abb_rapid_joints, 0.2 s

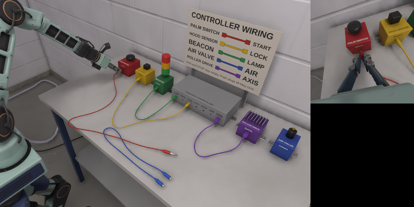R joints -40 43 -24 99 -55 3 82, 693 198 59, 68 0 -73, 1 -100 0, 12. Torso joints 330. Base. Camera 2 -702 755, 57 50 -65, 66 -75 0
MoveAbsJ [-40.4,42.8,-24.2,99.1,-54.9,2.6,81.6], vmax, fine, tool0;
g_MoveTo 11.8;
Set_torso [329.6];
Set_base [0.0,0.0,0.0];

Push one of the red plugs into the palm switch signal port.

MoveAbsJ [-35.8,43.5,-19.4,95.9,-57.5,4.8,81.8], vmax, fine, tool0;
g_MoveTo 0.0;
